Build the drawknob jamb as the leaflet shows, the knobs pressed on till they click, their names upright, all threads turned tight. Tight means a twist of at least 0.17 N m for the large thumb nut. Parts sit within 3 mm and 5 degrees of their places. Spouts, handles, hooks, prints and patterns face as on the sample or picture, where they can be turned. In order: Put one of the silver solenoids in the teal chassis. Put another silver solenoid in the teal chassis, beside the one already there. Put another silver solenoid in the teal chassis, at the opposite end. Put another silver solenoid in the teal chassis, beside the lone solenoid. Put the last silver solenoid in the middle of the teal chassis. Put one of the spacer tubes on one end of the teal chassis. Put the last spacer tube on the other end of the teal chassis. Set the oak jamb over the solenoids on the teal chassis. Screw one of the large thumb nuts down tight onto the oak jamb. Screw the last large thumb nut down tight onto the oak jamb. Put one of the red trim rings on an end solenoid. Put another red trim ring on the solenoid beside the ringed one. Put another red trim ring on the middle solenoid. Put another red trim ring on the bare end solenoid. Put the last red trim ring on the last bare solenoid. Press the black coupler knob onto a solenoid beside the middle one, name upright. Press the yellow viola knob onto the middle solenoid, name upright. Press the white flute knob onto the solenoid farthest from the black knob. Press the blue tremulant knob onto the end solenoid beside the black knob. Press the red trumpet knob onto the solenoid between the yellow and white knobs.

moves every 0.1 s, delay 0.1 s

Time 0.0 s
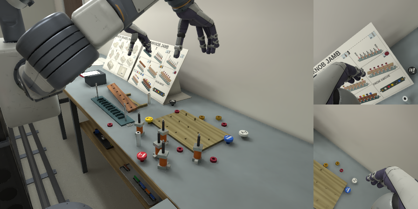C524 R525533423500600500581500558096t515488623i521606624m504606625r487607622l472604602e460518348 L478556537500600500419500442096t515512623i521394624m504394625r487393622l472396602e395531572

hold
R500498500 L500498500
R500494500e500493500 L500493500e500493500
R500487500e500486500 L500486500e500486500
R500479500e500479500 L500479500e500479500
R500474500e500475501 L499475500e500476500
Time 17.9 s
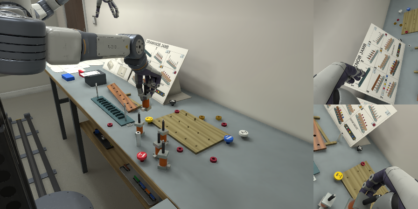C524 R487577449500600500551500586025t515526624i523566625m507566625r490542556l478542551e439515355 L425518611500600500403500524096t515512623i521394624m504394625r487393622l472396602e332511612

R466503547501510500500e537497531
R465504548500510500500e542499539
R465503547500510500500 Le497497499
R465504548500510501500
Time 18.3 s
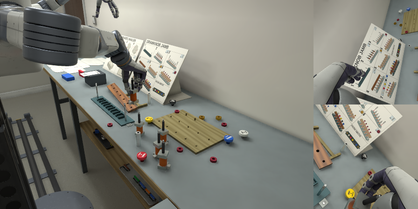C524 R474579467500600500561500579025t515526624i523566625m507566625r490542556l478542551e452514366 L425518611500600500403500524096t515512623i521394624m504394625r487393622l472396602e333511612

R466505547500510501500
R465508547501510500500
R466512546501510500500
R467520544500510500500e524524579
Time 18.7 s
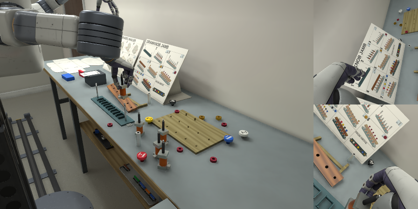C524 R460581486499600500571500571025t515526624i523566625m507566625r490542556l478542551e469517390 L425518611500600500403500524096t515512623i521394624m504394625r487393622l472396602e332510612

R471528540500510500500e515527575
R476536531500508500500e505530561
R484541520500506500500e498534539
R492538509e496527519
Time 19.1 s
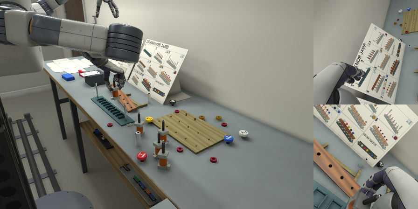C524 R449591502500600501579500561025t515526624i523566625m507566625r490542556l478542551e476528418 L425518611500600500403500524096t515512623i521394624m504394625r487393622l472396602e332509612

R497530502
R500519500
hold
hold
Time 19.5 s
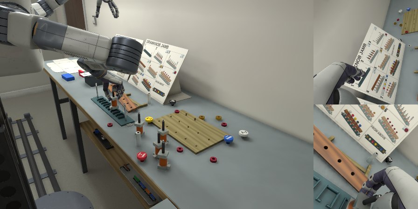C524 R447604504500600501581500559025t515526624i523566625m507566625r490542556l478542551e475536423 L425518611500600500403500524096t515512623i521394624m504394625r487393622l472396602e332510612

hold
hold
R500500499500501500500
R500501499500502501500
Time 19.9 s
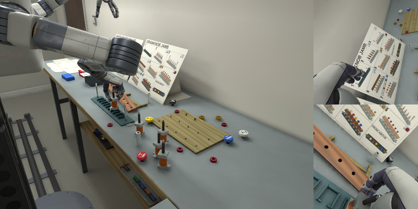C524 R447604504500600501581500559025t515526624i523566625m507566625r490542556l478542551e475537423 L425518611500600500403500524096t515512623i521394624m504394625r487393622l472396602e332510612

R500503500
R501504500500501501500
R501505500
R500505500
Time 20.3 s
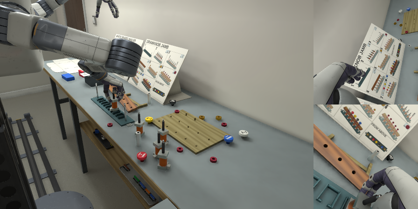C524 R447606504498600501582501558025t515526624i523566625m507566625r490542556l478542551e474538423 L425518611500600500403500524096t515512623i521394624m504394625r487393622l472396602e332510612

R499505500
R499505500
R500505500
R500505500
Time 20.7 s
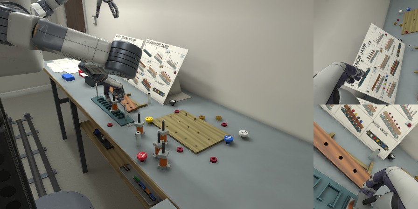C524 R447608504498600501582501557025t515526624i523566625m507566625r490542556l478542551e474539422 L425518611500600500403500524096t515512623i521394624m504394625r487393622l472396602e332510612

R500504500
hold
hold
R500501500t502512497i500495499m499495499r500501500
R500501500500499500500t501504499i500498499m500498499r500501500
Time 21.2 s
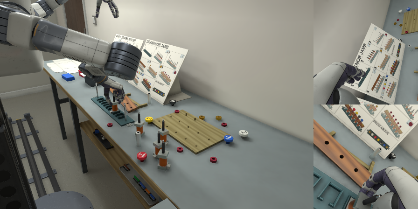C524 R447609504498600501582501558025t515526624i524566625m506566625r490542556l478542551e474540422 L425518611500600500403500524096t515512623i521394624m504394625r487393622l472396602e332510612

Rt500499500i500501500m500501500r500499500
Rt500497500i500503500m500503500r500499500
Rt500495500i500505500m500505500
Rt500493500i500508500m500508500r500499504l500499503
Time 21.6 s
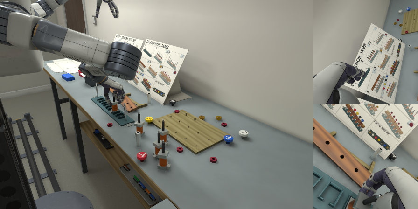C524 R447610504498600501581501558030t515524624i524569625m506569625r490542556l478542551e474540422 L425518611500600500403500524096t515512623i521394624m504394625r487393622l472396602e332510612

Rt500495500i500506500m500506500
Ri500503500m500503500r500499507l501498506
R500498500l500499503
R500489500r500500504e502493500
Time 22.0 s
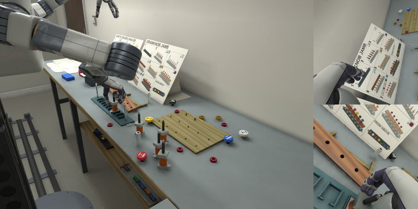C524 R447610504498600501581501558041t515519624i524575625m506575625r490541562l479540555e474540422 L425518611500600500403500524096t515512623i521394624m504394625r487393622l472396602e332510612

R501479498l500500502e504485498
R505469493500499500500r500500502e505478490
R510466485500497500500e505473475
R519470473500493500500l500500502e501469453
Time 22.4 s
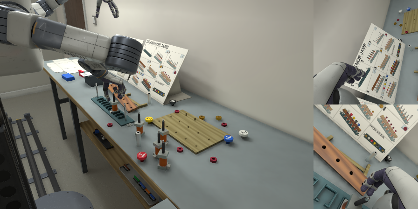C524 R449601502499600501581501559042t515518624i524575625m506575625r490541565l478539558e475535421 L425518611500600500403500524096t515512623i521394624m504394625r487393622l472396602e332509612

R526478462500489500500e493467435
R531485455500487500500
R532489454500487500500
R532492454500487499500
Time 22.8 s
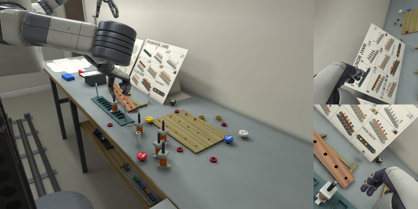C524 R458593488499600501572501570042t515518624i524575625m506575625r490541566l478539559e473523399 L425518611500600500403500524096t515512623i521394624m504394625r487393622l472396602e332509612

R531493456500487499500
R531495456500487499500
R532496456500487500500
R531498456500488500500
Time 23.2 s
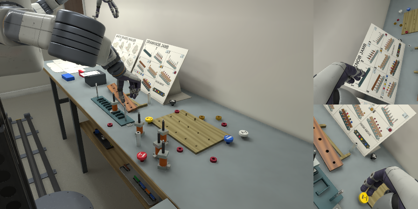C524 R470590470500600500559500581042t515518624i524575625m506575625r490541566l478539559e459517373 L425518611500600500403500524096t515512623i521394624m504394625r487393622l472396602e332509612

R528501460500489499500
R521508470499492499500
R513512482499495500500
R506510492
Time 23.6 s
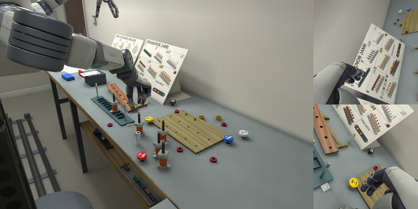C524 R480592456500600500547500588042t515518624i524575625m506575625r490541566l478539559e446515361 L425518611500600500403500524096t515512623i521394624m504394625r487393622l472396602e332509612

hold
R500501500
hold
hold
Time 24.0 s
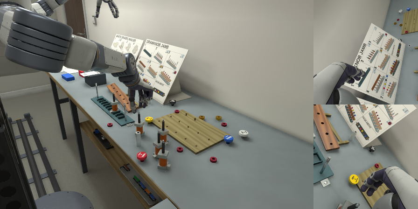C524 R481593455500600500547500588042t515518624i524575625m506575625r490541566l478539559e446515360 L425518611500600500403500524096t515512623i521394624m504394625r487393622l472396602e332509612

R500505500
R500512500e506499504
R500520500
R501526500
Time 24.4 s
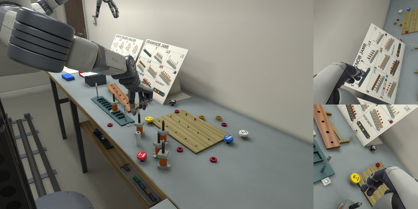C524 R481596455500600500547500588042t515518624i524575625m506575625r490541566l478539559e447515361 L425518611500600500403500524096t515512623i521394624m504394625r487393622l472396602e332509612

R500530500
R500530500
R500525500500500499500
R500519500
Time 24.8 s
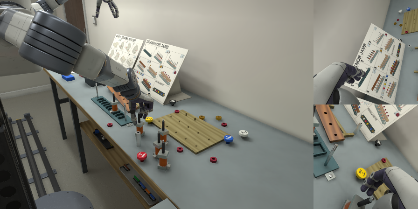C524 R481607455500600500547500588042t515518624i524575625m506575625r490541566l478539559e450517364 L425518611500600500403500524096t515512623i521394624m504394625r487393622l472396602e332509612

R500512500
hold
hold
hold
